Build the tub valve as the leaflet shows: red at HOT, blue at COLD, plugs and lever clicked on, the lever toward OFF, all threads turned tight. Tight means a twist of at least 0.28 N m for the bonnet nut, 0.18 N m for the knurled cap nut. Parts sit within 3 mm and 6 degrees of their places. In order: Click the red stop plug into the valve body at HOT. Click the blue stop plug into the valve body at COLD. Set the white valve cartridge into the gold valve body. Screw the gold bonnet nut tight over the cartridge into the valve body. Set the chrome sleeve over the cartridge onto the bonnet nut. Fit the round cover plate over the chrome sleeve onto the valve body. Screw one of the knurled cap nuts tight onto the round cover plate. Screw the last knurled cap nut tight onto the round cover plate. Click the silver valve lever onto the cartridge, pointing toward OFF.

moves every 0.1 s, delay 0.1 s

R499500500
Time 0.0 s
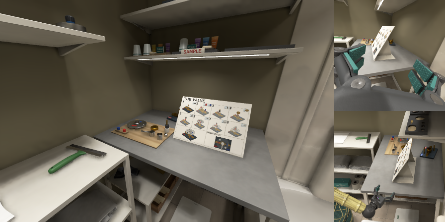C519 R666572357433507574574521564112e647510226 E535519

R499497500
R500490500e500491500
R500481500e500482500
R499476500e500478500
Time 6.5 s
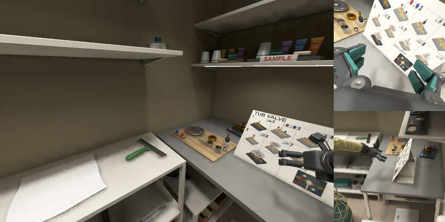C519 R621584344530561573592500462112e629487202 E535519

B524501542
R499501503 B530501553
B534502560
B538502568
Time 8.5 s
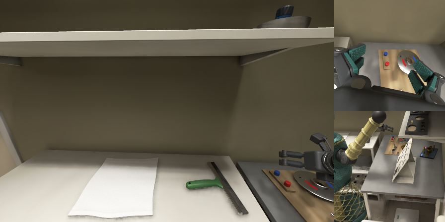C519 R621584344530562573592500462112e629487202 E535519

hold
hold
B500500500 E495501
E477504
E448509
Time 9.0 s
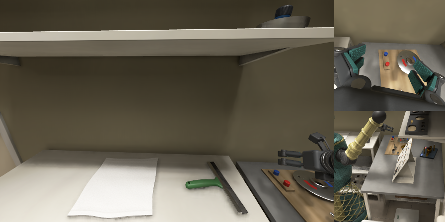C519 R620584345529562573593500463112e629487203 E534519

E415515
E386521
E365525
E356526
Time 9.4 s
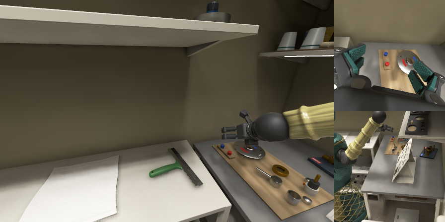C523 R567582382501562579600500499112e629485253 E513523

E360525
E377523
E403518
E438512
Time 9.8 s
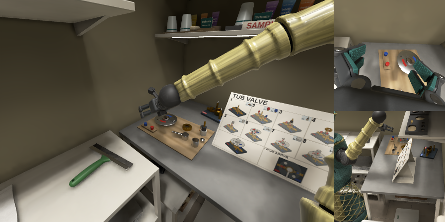C529 R469580395456562566583500555112e591483322 E479529

hold
hold
hold
hold
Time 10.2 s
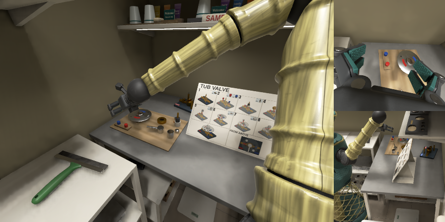C531 R443579388447562558574500568112e575482336 E470531

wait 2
R498507503500498500460
R496516507500495501460
R494529514501492501460
R492538518502490502460
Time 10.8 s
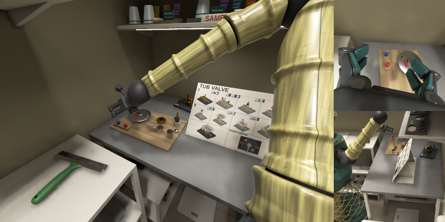C531 R441582390444561556571500570092e575485340 E470531

R491542519502488503473
R492540519502488503500
R494531514502491503500
R495520508501494502500
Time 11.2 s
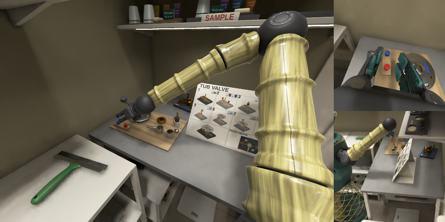C531 R438600398434558548558500581042e578504357 E470531

R497509503501497501500
hold
R500500500
hold
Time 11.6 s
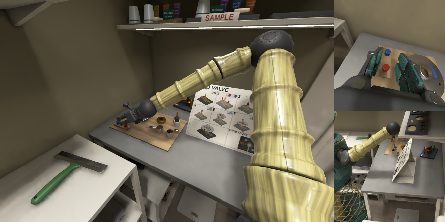C531 R436605400430556545554500584042e580512362 E470531

R500501500
R499503500
R498506500
R497510501500499500500
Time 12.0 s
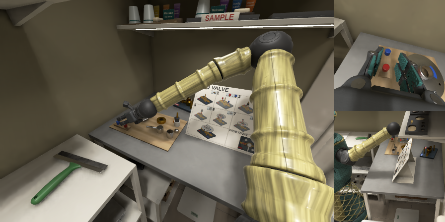C531 R436606400430556545554500584042e580513363 E470531

R497512502
R498511502
R498508502
hold
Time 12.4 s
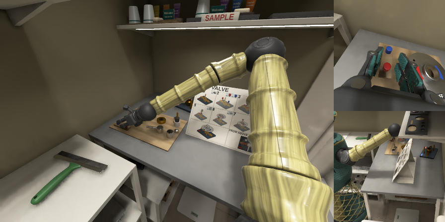C531 R435611401430556544553500585042e579517366 E470531

hold
R500500499
R500500499500500500460
R500500500500500500460
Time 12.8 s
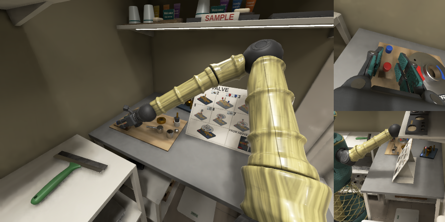C531 R435612401430556544553500585042e579518367 E470531

R500499500500500500460
hold
hold
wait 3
R499495499
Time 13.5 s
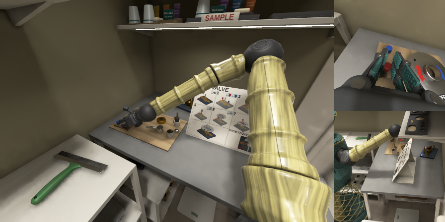C531 R435611401430556544553500585019e579518366 E470531

R500490500
R503483502499501499500
R506478505498503499500
R514478511496506497500
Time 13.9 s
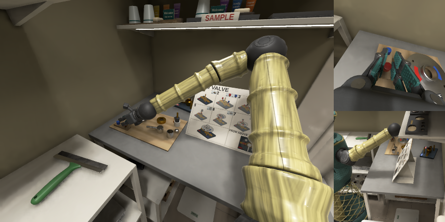C531 R436607402430556544554500584019e579514364 E470531

R522483518495509496500e490456470
R530489525494513495500
R536494531493516494500
R539497533493517494500
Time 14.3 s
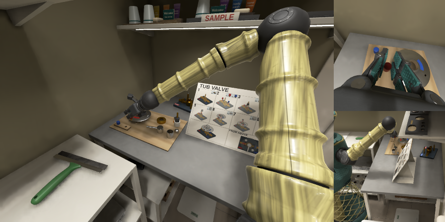C531 R445600409439563548564504577019e576498353 E470531

R539497533494518494500
R539496533495519495500e464466471
R540496533496519495500e463472475
R540497533497519495500e467480482
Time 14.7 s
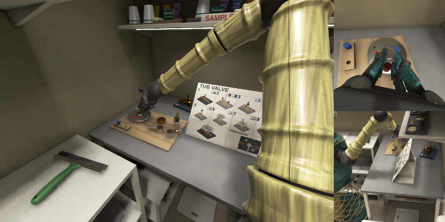C531 R462598424457572555582505557019e565482340 E470531

R540497533499519495500e475489490
R540498533500520496500e483496496
R540498532500520497500e488500501
R540498533501519497500e488502504
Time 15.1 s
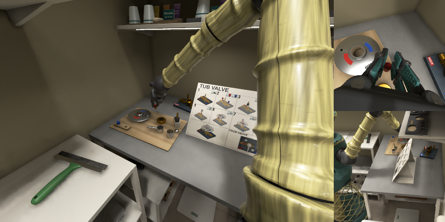C531 R480597439478575562595501531019e554476334 E470531

R539497533502519497500
R539497533504519497500
R540497532505519497500
R540497532506519497500
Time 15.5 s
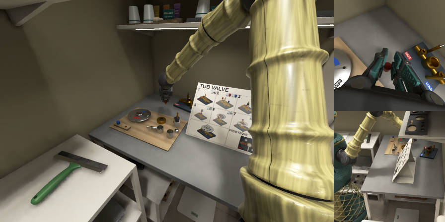C531 R497595453499574568600498503019e550478336 E470531

R539497533507518498500
R539497533508518498500e479509512
R539498532508517498500e478511513
R536500530509516498500
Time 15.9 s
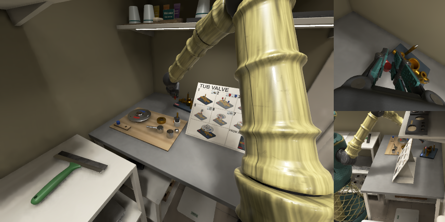C531 R515594468520567571597496476019e543481341 E470531

R532503526509514499500
R524508519507510499500
R516512513505506499500
R507511506503503499500
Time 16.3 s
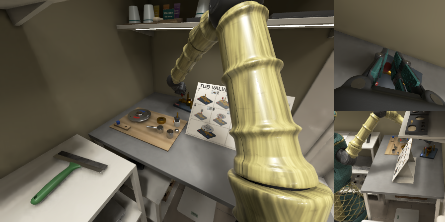C531 R529595479536558573590499457019e537486347 E470531

R502509501
hold
hold
R500500500
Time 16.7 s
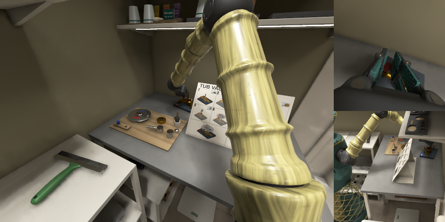C531 R531599481538556573589500454019e535489350 E470531

hold
hold
R500501499
R499502499
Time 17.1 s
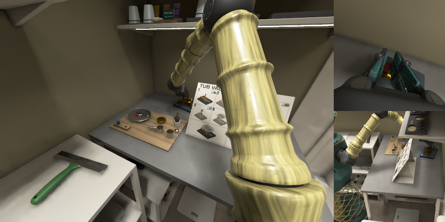C531 R531599481538556573589499454019e535489350 E470531

R499504500500501500500
R499506500
R499508499
R500508499
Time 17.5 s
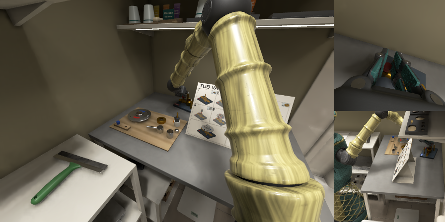C531 R531601481539556573588499453019e535490351 E470531

R500509501
R500509501
R500512501
R501515501
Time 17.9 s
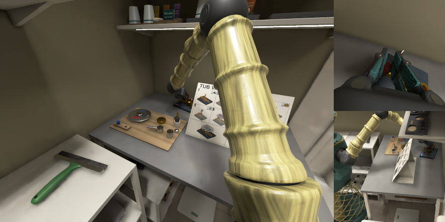C531 R531603481539556573588500453019e534492353 E470531

R501516502
R501517502
R501515502
R501512501
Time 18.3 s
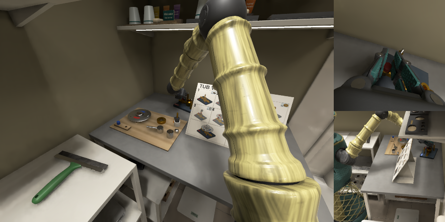C531 R531603482539555574588500453019e534492354 E470531

R501508501e498501501
R501504501
R500501500
R500499500
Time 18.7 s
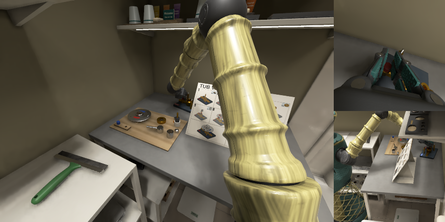C531 R531603481539556573588500453019e534492352 E470531

R500498500
hold
R500498500500500500500
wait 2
R500498500500500500514
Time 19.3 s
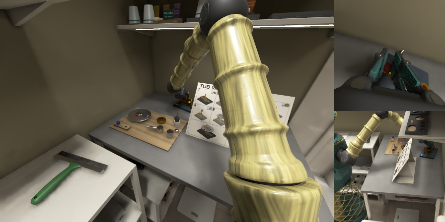C531 R531603480539556573588500453019e534491352 E470531

hold
hold
hold
hold
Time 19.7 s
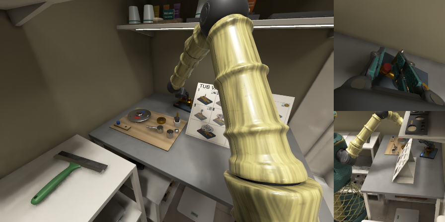C531 R531603481539556573588500453033e534491352 E470531

R499496499
R499490499
R499481499
R498475498
R492475494499498500500
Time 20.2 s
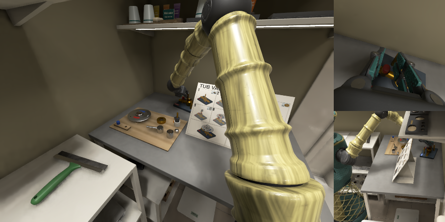C531 R531599481539556573588500453033e535489350 E470531

R484478490499496500500
R474486483499495500500e495486484
R466493477498494501509e491487484
R460500473497492501500e490489485
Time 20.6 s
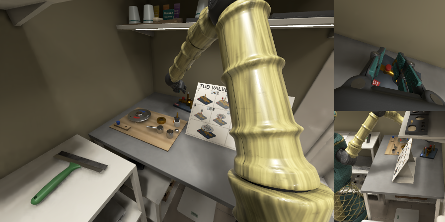C531 R524590476535557574591500458033e536483344 E470531

R458503471497491501500
R457504471498491500500
R457504471498491500500
R457505471498491501500
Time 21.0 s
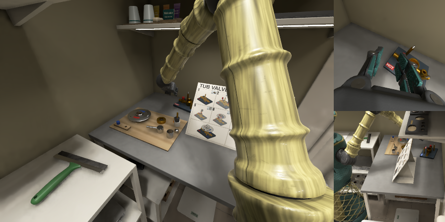C531 R506590464525560576595499470042e531478337 E470531

R457505471498491501500e488493488
R457505471498491501500e486494488
R456504471499491501500
R457504471499491501500
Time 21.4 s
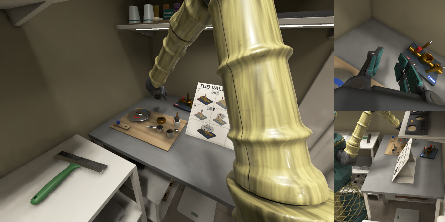C531 R487593451514562577599499483042e526475331 E470531

R457504471499491500500
R457504471500491500500e486496491
R457505470500490501500e486497491
R457504471500490501500
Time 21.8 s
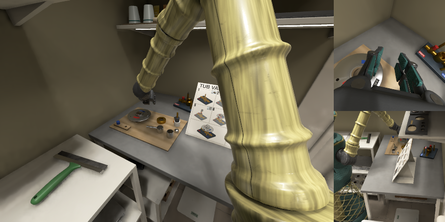C531 R468595438503563578600499497042e520473327 E470531

R458505471501491501500
R457505471501491501500
R457504471501491500500e485501495
R457504471502491500500e484501495
